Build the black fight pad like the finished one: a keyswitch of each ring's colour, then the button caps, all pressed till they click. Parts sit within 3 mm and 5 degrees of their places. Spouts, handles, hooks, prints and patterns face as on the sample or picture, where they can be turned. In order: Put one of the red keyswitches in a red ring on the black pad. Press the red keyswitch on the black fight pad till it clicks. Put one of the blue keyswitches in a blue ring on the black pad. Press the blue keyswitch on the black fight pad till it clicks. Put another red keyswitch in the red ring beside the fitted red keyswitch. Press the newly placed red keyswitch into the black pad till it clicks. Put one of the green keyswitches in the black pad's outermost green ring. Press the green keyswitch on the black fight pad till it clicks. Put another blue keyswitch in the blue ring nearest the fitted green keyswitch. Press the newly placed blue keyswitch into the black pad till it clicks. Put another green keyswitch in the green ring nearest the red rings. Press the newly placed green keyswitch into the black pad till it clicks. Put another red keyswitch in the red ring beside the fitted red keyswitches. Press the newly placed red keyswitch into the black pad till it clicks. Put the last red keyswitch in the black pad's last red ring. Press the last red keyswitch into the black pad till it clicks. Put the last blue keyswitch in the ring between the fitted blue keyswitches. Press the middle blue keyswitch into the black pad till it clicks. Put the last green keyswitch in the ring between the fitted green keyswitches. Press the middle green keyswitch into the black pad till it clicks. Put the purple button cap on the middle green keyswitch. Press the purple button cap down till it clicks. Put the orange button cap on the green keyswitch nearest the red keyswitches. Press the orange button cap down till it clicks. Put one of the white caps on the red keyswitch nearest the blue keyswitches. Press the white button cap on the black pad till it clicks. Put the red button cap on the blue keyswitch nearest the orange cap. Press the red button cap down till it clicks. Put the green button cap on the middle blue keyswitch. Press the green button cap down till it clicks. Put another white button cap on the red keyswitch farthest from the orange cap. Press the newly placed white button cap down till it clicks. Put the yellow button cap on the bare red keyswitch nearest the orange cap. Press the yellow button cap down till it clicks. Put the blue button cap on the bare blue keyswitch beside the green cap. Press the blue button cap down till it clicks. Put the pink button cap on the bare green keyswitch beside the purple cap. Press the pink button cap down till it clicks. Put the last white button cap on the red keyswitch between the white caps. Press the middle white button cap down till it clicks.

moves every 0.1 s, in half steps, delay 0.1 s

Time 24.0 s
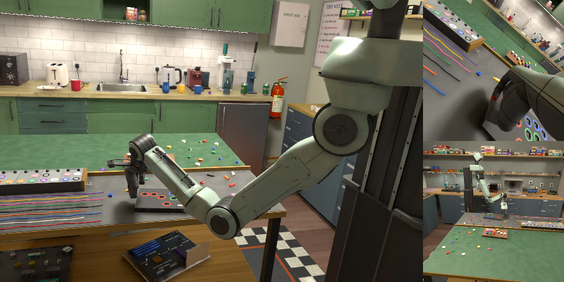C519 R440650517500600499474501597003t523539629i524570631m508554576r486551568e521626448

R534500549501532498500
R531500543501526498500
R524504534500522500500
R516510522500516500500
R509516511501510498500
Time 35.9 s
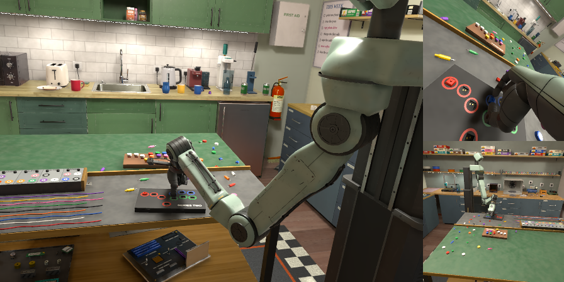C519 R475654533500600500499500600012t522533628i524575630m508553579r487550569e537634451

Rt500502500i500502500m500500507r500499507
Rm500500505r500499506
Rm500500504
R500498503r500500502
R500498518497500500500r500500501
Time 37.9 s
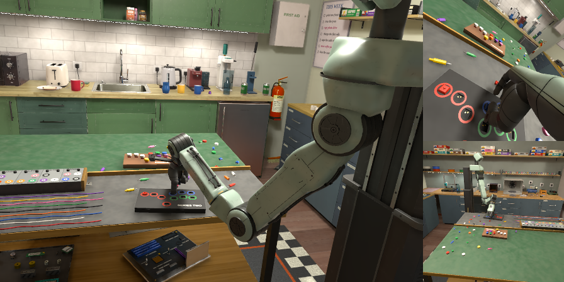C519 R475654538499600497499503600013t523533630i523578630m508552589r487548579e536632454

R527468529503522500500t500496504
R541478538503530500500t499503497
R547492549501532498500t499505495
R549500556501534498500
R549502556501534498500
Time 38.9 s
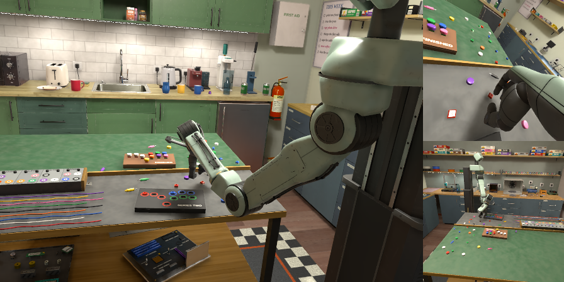C519 R499650564500600499555501584012t523534629i523578630m508552589r487548579e534621471

R527522529501522498500
R517528517501514498500
R506524508503508500500
R502518501
R498512499500502500500
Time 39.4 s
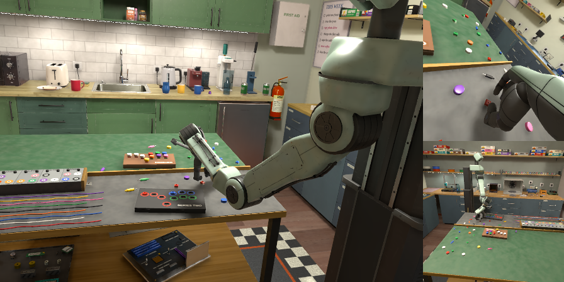C519 R503656569500600500565500576012t523534629i523578630m508552589r487548579e534619474

hold
R500502500
hold
hold
hold
R500514500500498500500
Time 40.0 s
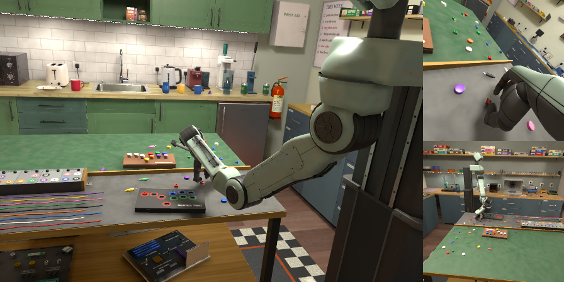C519 R503657569500600500565500576012t523534629i523578630m508552589r487548579e534619474

R500528500500496500500i500499500
R500528500t499503499i500495500
R500518500
R498510499t500504500i501495500
R498504499i500495500
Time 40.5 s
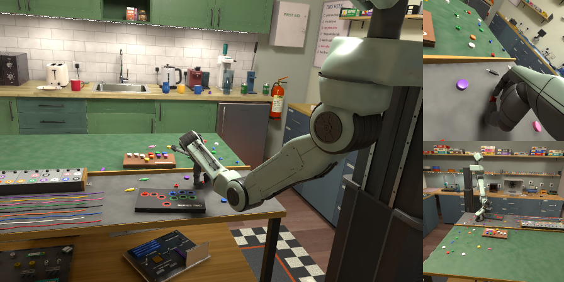C519 R503662569500600500564500577007t522537628i524574630m508552589r487548579e535620473

Ri500496500
Rt500502500i500496501
Rt500499499i500499500
Rt500502498i500498498m500500497r500500497
R501504498m500499496r500500496
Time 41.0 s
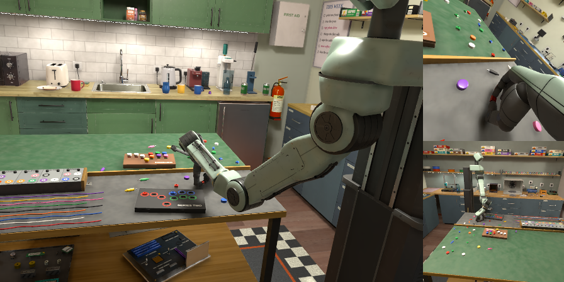C519 R503662569500600500564500577004t522538628i524570630m508552589r487548579e535620473

Rt501505499i501496499m500500496
R500498500m500500496r500500497
R500484500m500500496r500500497
R497466497500496500500i500496498m500500496r500500497
R480448483500488500500m500500496r500501497
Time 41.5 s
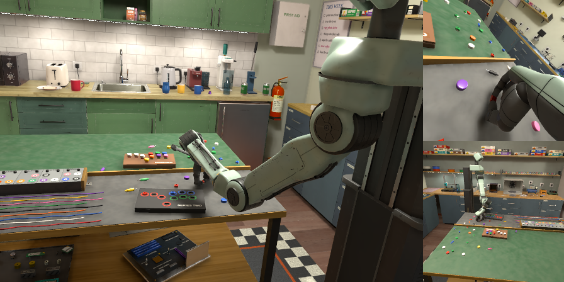C519 R503659568500600500563500578003t522539629i524570630m508552582r487548573e535620473

R459442464500480500500m500500496r500501497
R441460446500472500500
R428486434500468500500i501496499m500501497r500501497
R422498432498468499500
R420500430498468499500
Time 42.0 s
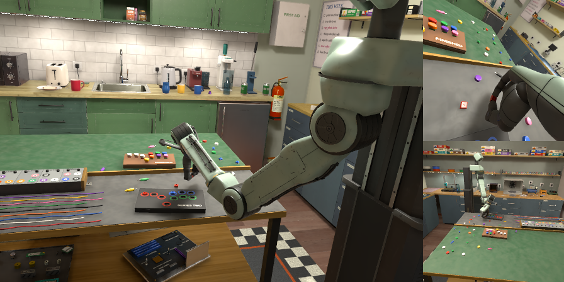C519 R486650554500600500541500591003t522539629i525569631m508553577r487550569e531624464

R420500430499466502500t500504498m500501499r500502499
R422502432499466502500
R423500433500468500500
R426500436499470502500
R438500443499474502500
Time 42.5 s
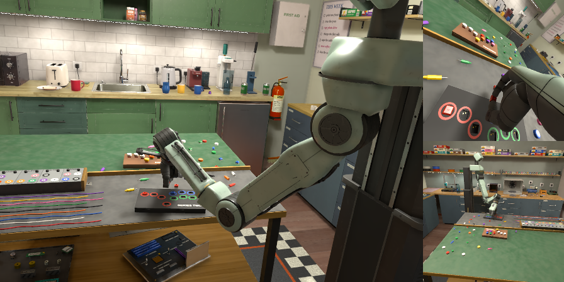C519 R465650535500600500511500599003t522539629i525569631m508554576r487552567e527627455

R452504455499478502500
R468510472499486502500
R485516487500492500500
R494516495
R498512499
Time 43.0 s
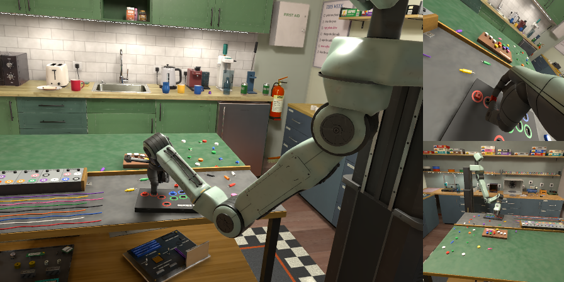C519 R457653528501600500499500600003t522539629i525569631m508554576r487552568e526628451

R500506500
R500504500
R500504500
hold
hold
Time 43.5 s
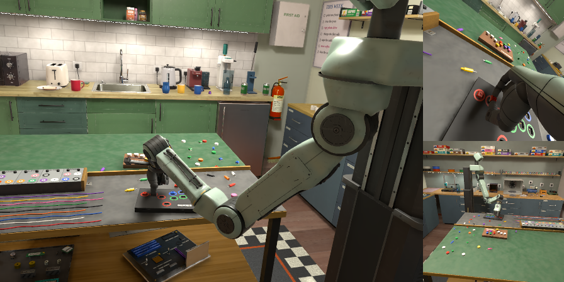C519 R457655528500600500499500600003t522539629i525569631m508554576r487552568e526628451

hold
R502504501
R503508503499502502500
R502508501
R500506500t501503499i500497498
R500506500t500501500i500499500
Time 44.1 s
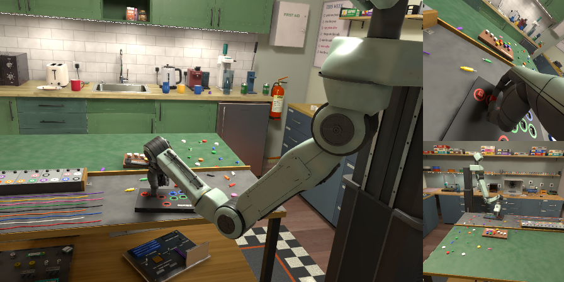C519 R457656529500600500500500600004t522539629i525569631m508554576r487552568e527628451

Rt500499500i500501500
hold
R500500500t500499499i500501500
R500498500i500502500
R500494500t500497500i500504500
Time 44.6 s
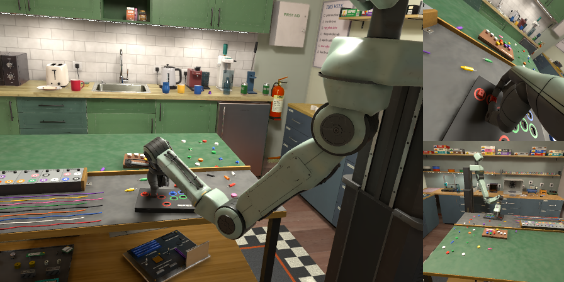C519 R457656529500600500500500600006t522537628i525571631m508554576r487552568e527628451

R500484500t500494500i499508500m500499504r500498503
R500478500t500496500i499506500m500499507r500497507
R500484500t501500500m500500507r500497508
Rt500502500m500500507r500499507
R500498500m500500507r500500505
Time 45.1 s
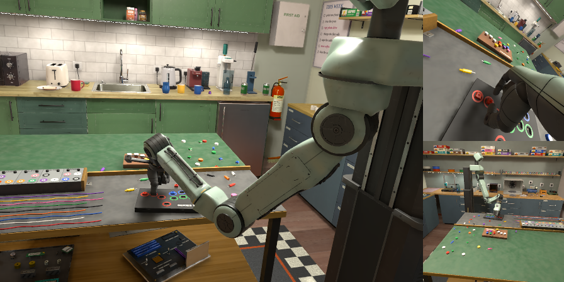C519 R457653529500600500500500600013t522534628i524578631m508553584r487548576e526628451

hold
R500500503r500500502
R498498517498500499500
R496498531497500500500
R498504527m500500501
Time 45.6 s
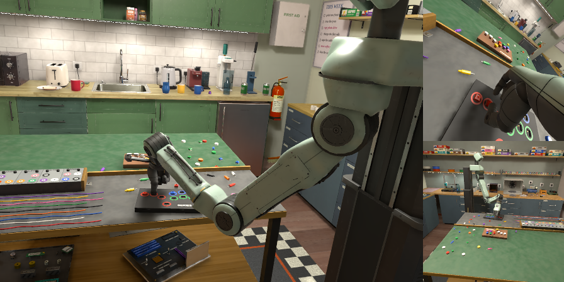C519 R457652532500600498500502600012t522534628i524578631m508553589r487549580e525626454

R501514508
R501522498
R501528496
R501538498t501499502
R501546498
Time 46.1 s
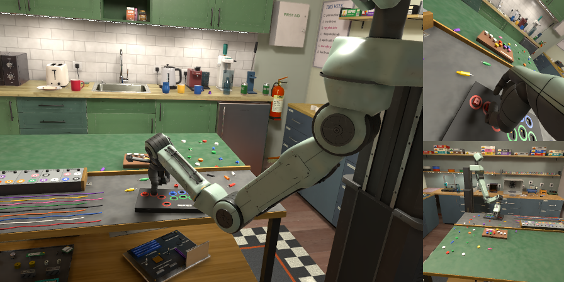C519 R457655533498600499500501600009t521537624i524578631m508553590r487549580e525626454

R501546498t501496506
hold
Rt501494509
Rt502493509
R502536504t502492510
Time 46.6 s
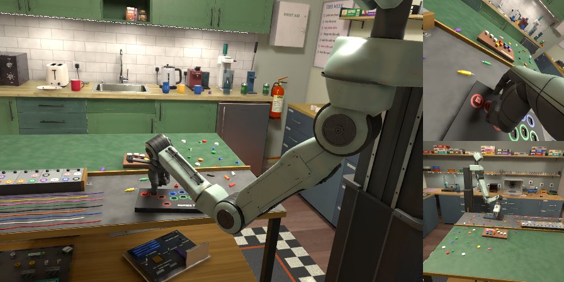C519 R457655533498600498500502600009t521538624i524578631m508553590r487549580e526626454

R502512504t502491510
R500484503t502491510
R499472502
R500464497
R500460494t499503497
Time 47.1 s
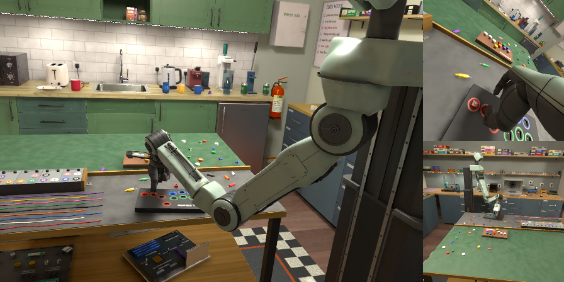C519 R457650534499600498500502600018t524528635i524578631m508553590r487549580e524625455

R500464497t499505495
R499482502t499505495
hold
R502500501
hold
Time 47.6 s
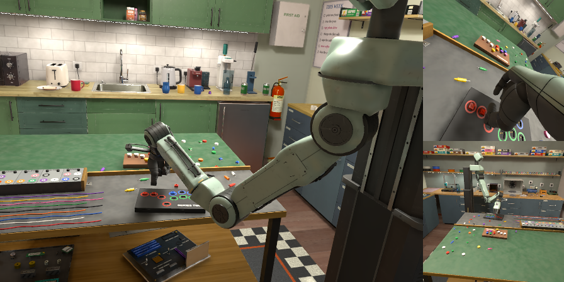C519 R457645533500600498500502600012t523534629i524578631m508553590r487549580e523623456

hold
R500500500
B499500502
B496500505
B492500510
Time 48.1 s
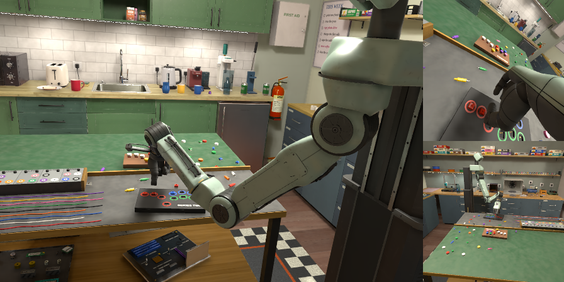C519 R456645533500600498500502600012t523534629i524578631m508553590r487549580e523623456

B487500516
B482500522
R501500498 B477499527
B474499532
B470499535
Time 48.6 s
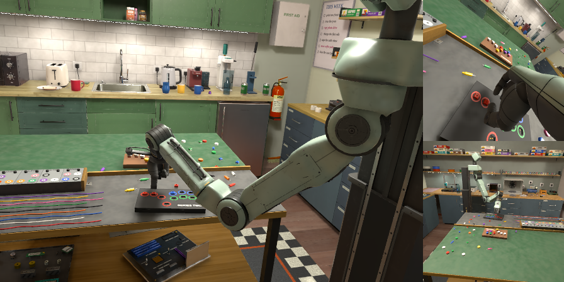C519 R457645523500600498491502600012t523534629i524578631m508553590r487549580e530624453

R500498500 B466499539
B462498545
R500498500 B459498550
B456498552
R500500500 B453498555
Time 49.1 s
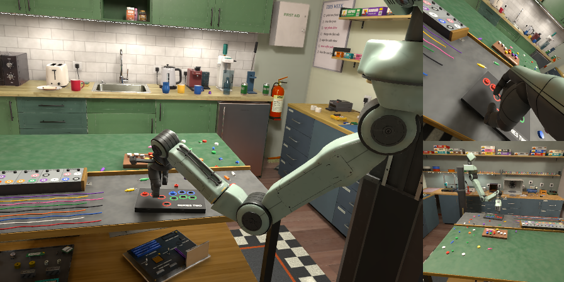C519 R461645506500600498473502596012t523534629i524578631m508553590r487549580e545623450

B451497559
B448497564
R509504511 B446497564
B444497565
B443496567
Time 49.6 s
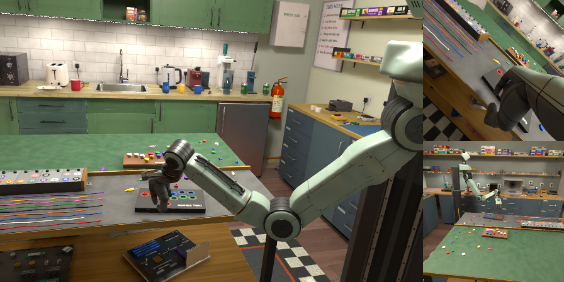C519 R470645484500600499451502587012t522534629i524578631m508553590r487549580e567624450

B442496569
B443496568
B443496568
B442496568
B442496568
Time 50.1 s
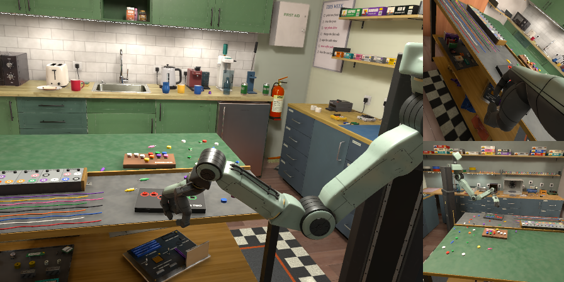C519 R487645463501600499430502571012t522534629i524578631m508553590r487549580e589624456

B443496567
B444496566
B446497563
B448497561
B450497560
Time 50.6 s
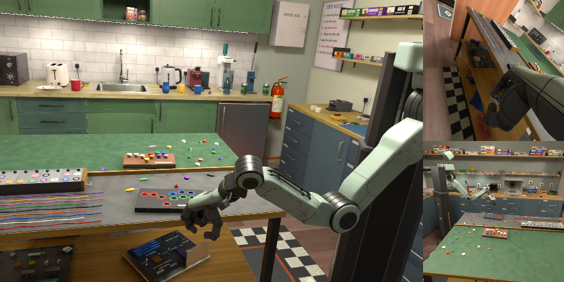C519 R507645448501600499414502552012t522534629i524578631m508553590r487549580e608624467

B452497558
B455497553
B458498549
R500502503 B461497547
B465498541
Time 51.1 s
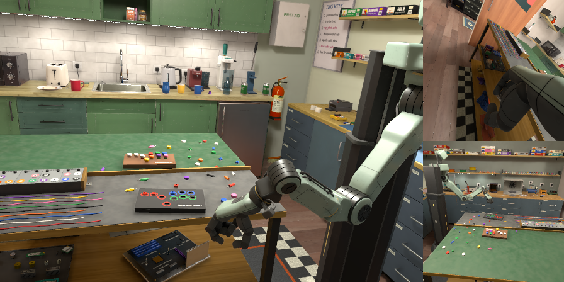C519 R526645439501600499406502533012t522534629i524578631m508553590r487549580e621624479

B469498534
B473498529
B478499526
R499502502 B482499520
B485499515
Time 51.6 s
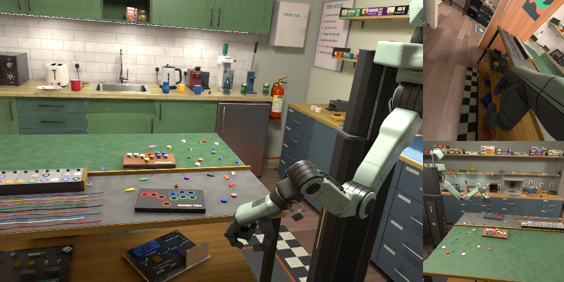C519 R538644437501600499402502521012t522534629i524578631m508553590r487549580e627624486

R498506499 B488499508
B493499503
hold
R501506490
hold
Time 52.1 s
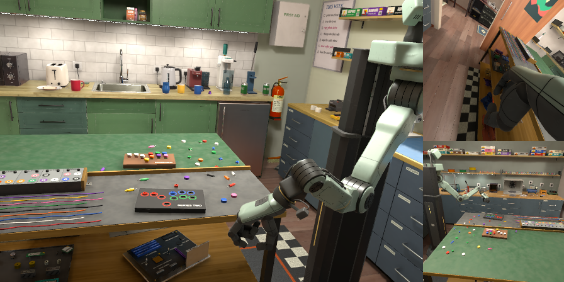C519 R539645438502600499402502520012t522534629i524578631m508553590r487549580e628624488

hold
hold
hold
hold
hold
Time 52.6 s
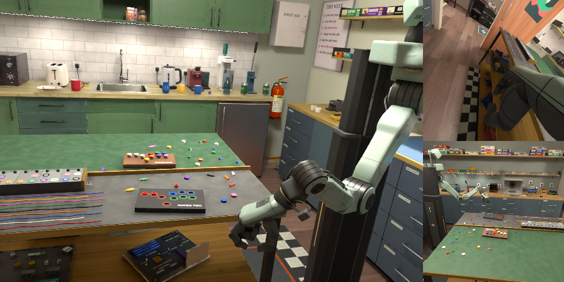C519 R539645437502600499402502520012t522534629i524578631m508553590r487549580e628624487

hold
hold
B499500499
B498500494
B495500487
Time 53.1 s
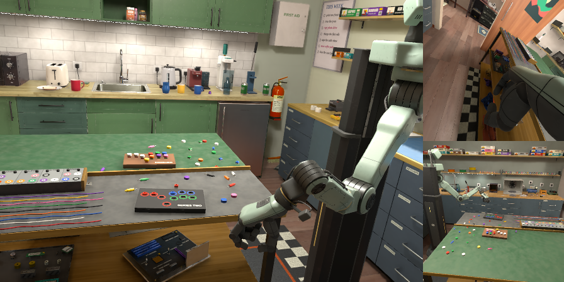C519 R539645438501600499402502520012t522534629i524578631m508553590r487549580e628624488

B491500479
R497502503 B488500471
B486501463
R497502503 B484501457
B481501451
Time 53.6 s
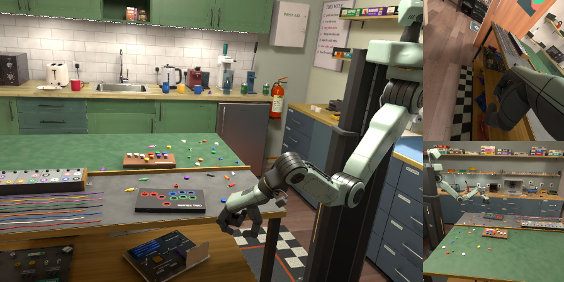C519 R527645459501600499405502530012t522534629i524578631m508553590r487549580e621624500

B478501446
R499500504 B476502440
B475502435
B473502432
B472503430
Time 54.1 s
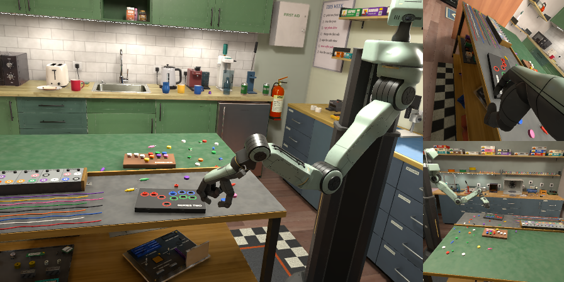C519 R511645506501600499413502549012t522534629i524578631m508553590r487549580e611624525

B471503427
B470503428
B470503430
B470503430
B471503432
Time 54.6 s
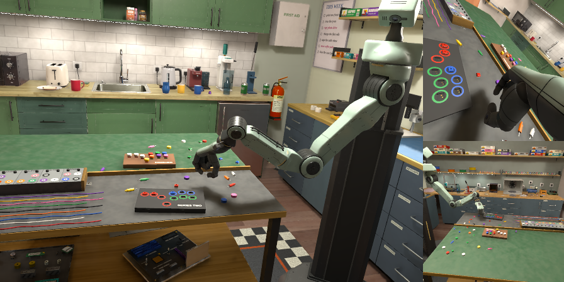C519 R504645567501600498429502570012t522534629i524578631m508553590r487549580e606624560

B472503435
B473503438
B474503442
R501502498 B476503447
B478502453
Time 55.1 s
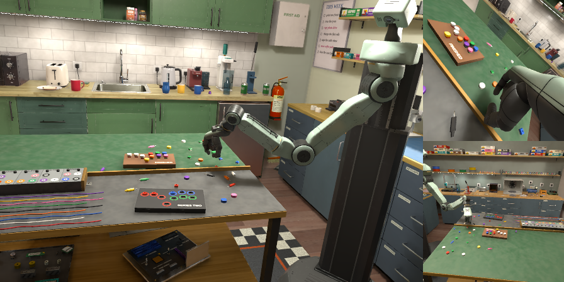C519 R513645622501600498448502585012t522534629i524578631m508553590r487549580e610624590

B480502458
B482502461
B485502466
R498502499 B488502473
B491502480
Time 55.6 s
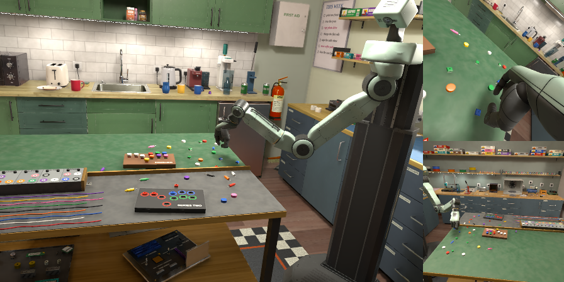C519 R525645653500600498460502592012t522534629i524578631m508553590r487549580e616624608

R498502496 B494502486
R498504496 B497502492
B500501494
B504501490
R498502499 B508501480
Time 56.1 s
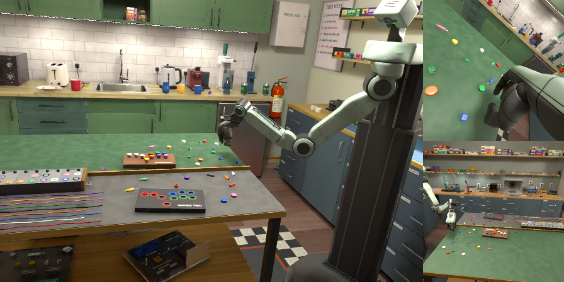C519 R527645659500600498463502593012t522534629i524578631m508553590r487549580e617624611

B511501469
R499502502 B514501460
R499502504 B518501453
R500502503 B521500445
B523500436
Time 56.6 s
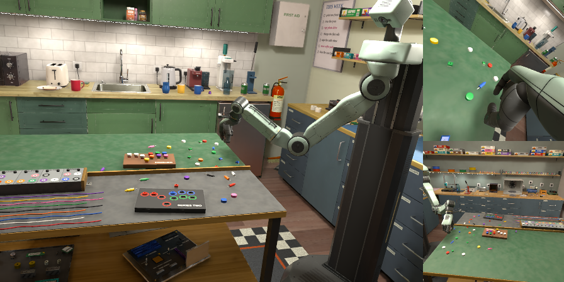C519 R528644675500600498475502597012t522534629i524578631m508553590r487549580e612624616

B525499430
R500504503 B526499425
B527498422
B528498422
B528498424
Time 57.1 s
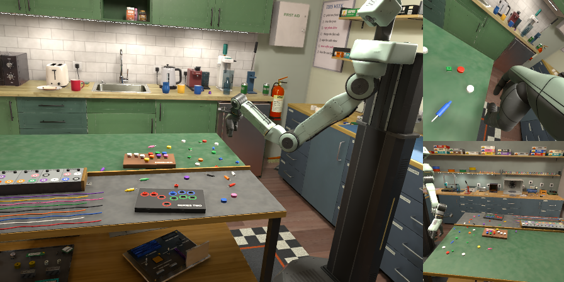C519 R538645705500600498499502600012t522534629i524578631m508553590r487549580e605624628

B527498426
B526498429
B525498434
B523498440
B519498448
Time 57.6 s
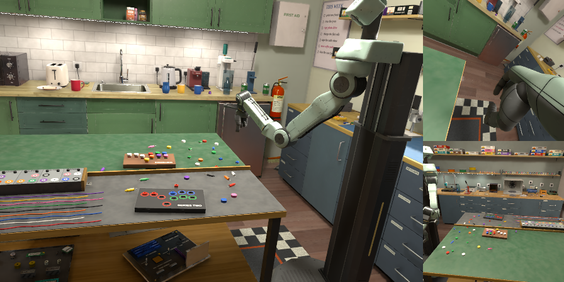C519 R554645731499600498522502598012t522534629i524578631m508553590r487549580e602624641

B516498457
R501500498 B513498467
R498500499 B510499477
R497502497 B505499488
R497502497
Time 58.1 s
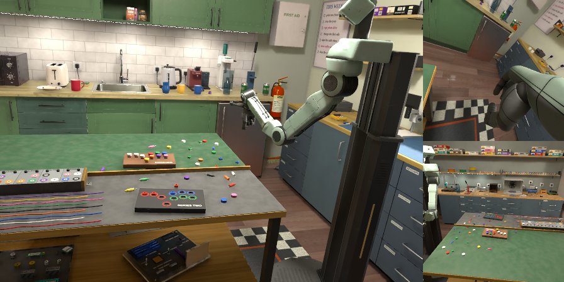C519 R564645742499600498533502594012t522534629i524578631m508553590r487549580e601624647

hold
hold
hold
hold
hold
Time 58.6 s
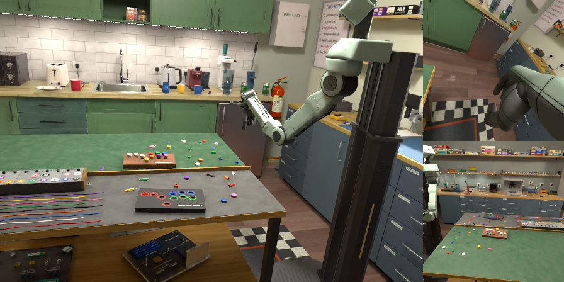C519 R564645742499600499533502594012t522534629i524578631m508553590r487549580e601624647

hold
R481502489500490500500 B500500500
R457502479500480500500
R438502470500472500500
R428502464500466500500
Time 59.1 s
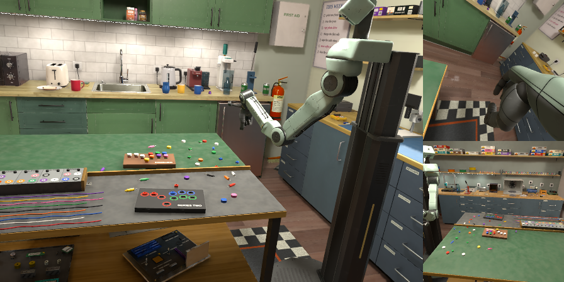C519 R556645738499600498520502598012t522534629i524578631m508553590r487549580e599624645

R424502460502462501500
R422502461502462501500
R422502461500464500500
R422500461500464500500
R422502461502462501500
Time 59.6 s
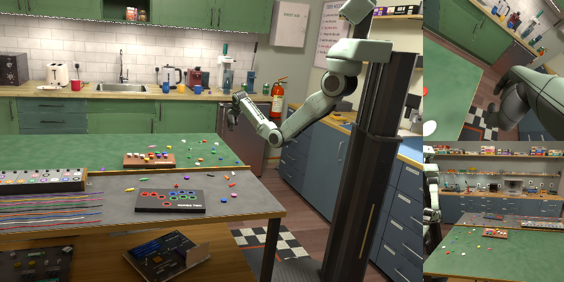C519 R534645727501600499485501599012t522534629i524578631m508553590r487549580e594625640

R422502461500462503500
R424502460499464502500
R424502463500464500500
R422502461502462501500
R422502461500462503500
